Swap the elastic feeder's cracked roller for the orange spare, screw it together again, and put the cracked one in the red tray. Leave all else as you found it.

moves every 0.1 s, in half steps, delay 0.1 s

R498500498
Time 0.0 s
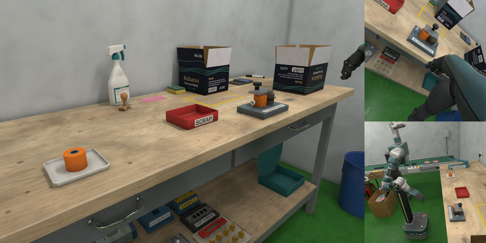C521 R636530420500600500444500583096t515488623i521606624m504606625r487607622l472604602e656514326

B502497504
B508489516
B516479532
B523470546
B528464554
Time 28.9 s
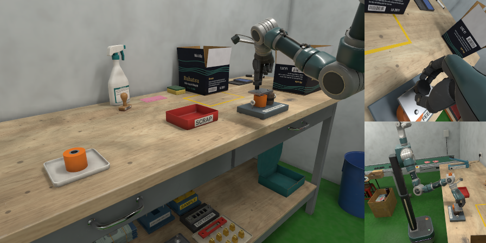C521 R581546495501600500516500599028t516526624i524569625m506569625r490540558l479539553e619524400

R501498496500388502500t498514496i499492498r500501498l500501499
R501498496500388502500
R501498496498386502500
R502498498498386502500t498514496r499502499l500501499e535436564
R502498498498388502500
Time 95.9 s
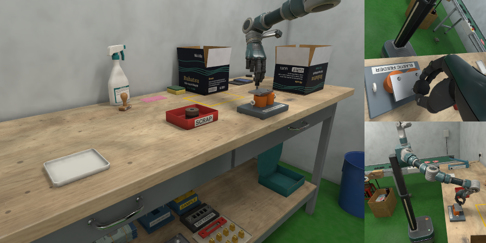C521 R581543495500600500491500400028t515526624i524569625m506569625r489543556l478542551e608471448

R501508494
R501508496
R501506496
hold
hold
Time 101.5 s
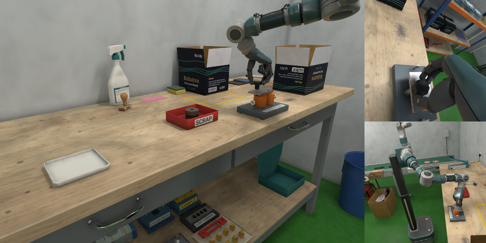C521 R582546494500600500599500516031t516523624i525570625m507568625r489543556l478542551e622476444

R501500496500408500500t499498500i500503500m500503500
R501498496500394502500t499495500i500505500m500506500r500499501l500499501
R501498496500392502500r501497503l500500503
R499498496500390502500t500497500i499502500r500498506l500499504
R497500497500390502500r500499504l501498506
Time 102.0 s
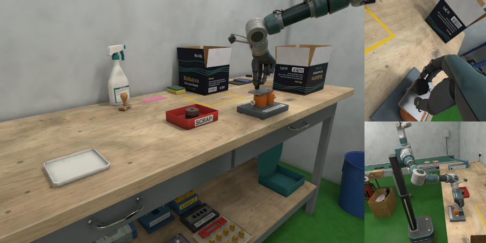C521 R582546494500600500546500589042t515518624i524575625m507575625r490540559l478542554e639464440

R499498496500390502500m500501500r500500503
R499496496501394504500r500500502l501500502
R501496496501410504500r500500502l500500502
R501498496500426502500i500500501r500500502
R500498498500436502500r500500502
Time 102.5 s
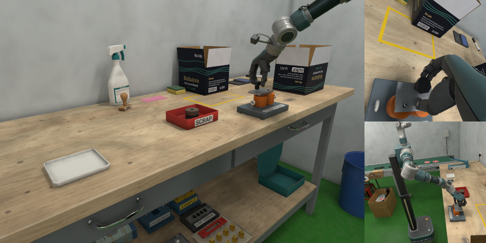C521 R582546494501600500461501592043t515518624i524576625m507576625r490540564l478540559e649450435

R500498498500444502500r500500502l501499501
R500496498500456502500r500500502
R500496498500464502500
R502498498500466502500
R501498496502466500500
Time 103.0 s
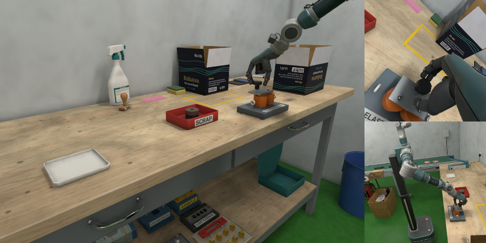C521 R582546495500600499427500569043t515518624i524575626m507576625r490540566l479539560e649449435

R499498494502468500500
R497500495500466500500
R497500495500458500500
R497498495500452500500
R497496497500450502500
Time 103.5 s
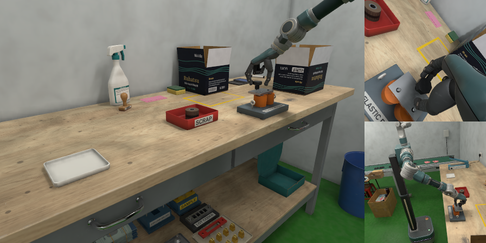C521 R582546494501600500408501540043t515518624i524575626m507576625r490540566l479539560e648452435

R495494497500448502500
R497496497500430502500
R500498498502408500500e450560526
R498500498502394500500
R498498498500390500500
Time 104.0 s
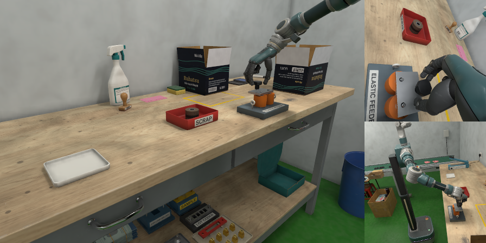C521 R582546495500600501405500470043t515518624i524575626m507576625r490540566l479539560e638463440

R499500496500390500500
R501498496500390500500t500501500i500497499m500499500
R501496494502388498500t500507500i500493499m500493500
R501496494502390498500t500511500i500494500m500489500e384508524
R503496495502420498500t500507500i500496500m500495500
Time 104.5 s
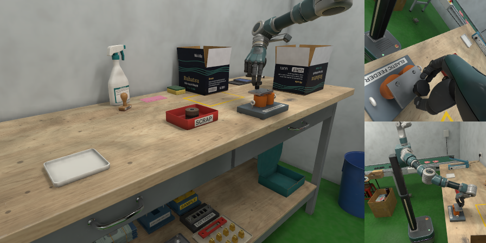C521 R581546495499600500475500403033t515522625i524570625m507569625r490540566l479539560e611473447

Rt500499500i500496500m500495500
R505498493501524496500t499503499i500498499m500498499
R503500493500576498500t500510497i499496499m499495498r500500498l500500498
R505500495500604498500t501518496i499494499m499493498r500500497
R505498495500612500500t504520495i499493498m499493497r500500497l501500497e607478476
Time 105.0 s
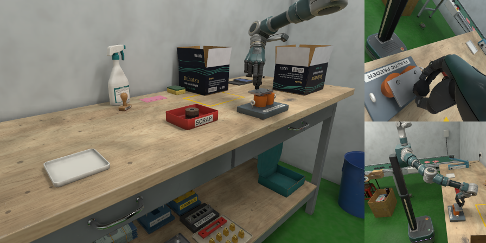C521 R581546495500600500447500415029t513524624i523568625m506567625r490540564l479539558e619473446

R503498493500614500500m500492497r500500497
R502500491500616500500r500500497l501501497
R502498491500616500500r500500497
R502498491500614500500t506518496i499493499r500500497l500500498
R502500491500594500500r500501497l500500498
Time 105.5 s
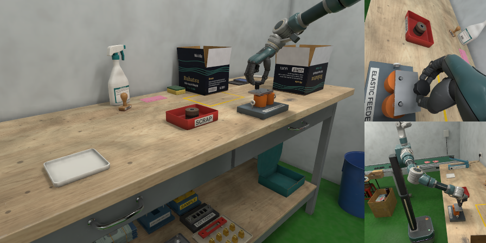C521 R581546495500600500400500502028t513525624i524568625m506567625r490540560l479540555e644458438

R502500491500568500500
R502500489500550500500t506516496i499491498m500490497r500501498l500501498
R502500489500546498500
R502500489498544498500
R502500489498542500500r499501499l500501499
